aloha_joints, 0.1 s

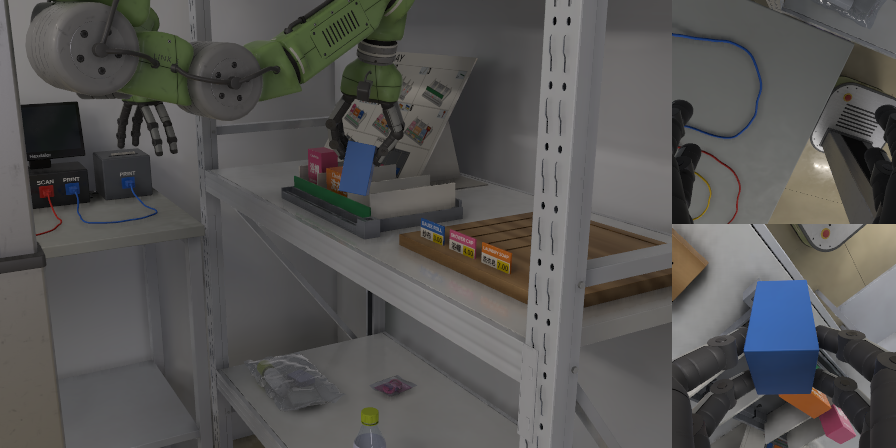R joints -9 -32 94 55 82 -155 -59, 436 -72 143, -2 26 -97, -79 59 17, 40, tips 18 -29 146, 18 27 146, -18 27 146, -18 -28 146. L joints 65 -35 91 54 56 -142 100, 238 525 81, 0 0 -100, 32 -95 0, 126, tips 18 74 147, 18 -74 147, -18 -74 147, -18 74 147. Torso joints 820. Base. Camera -166 -1137 359, 45 85 -27, 89 -46 -1
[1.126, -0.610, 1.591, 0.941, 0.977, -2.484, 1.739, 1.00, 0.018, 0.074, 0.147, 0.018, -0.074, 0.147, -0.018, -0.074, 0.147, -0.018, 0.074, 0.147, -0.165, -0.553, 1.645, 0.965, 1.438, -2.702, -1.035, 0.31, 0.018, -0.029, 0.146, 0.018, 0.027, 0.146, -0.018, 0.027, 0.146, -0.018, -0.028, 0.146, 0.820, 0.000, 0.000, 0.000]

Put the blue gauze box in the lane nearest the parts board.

[1.122, -0.608, 1.590, 0.939, 0.975, -2.483, 1.742, 1.00, 0.018, 0.074, 0.147, 0.018, -0.074, 0.147, -0.018, -0.074, 0.147, -0.018, 0.074, 0.147, -0.208, -0.545, 1.613, 1.003, 1.456, -2.684, -1.110, 0.20, 0.018, -0.019, 0.144, 0.018, 0.013, 0.143, -0.018, 0.014, 0.142, -0.018, -0.014, 0.143, 0.820, 0.000, 0.000, 0.000]
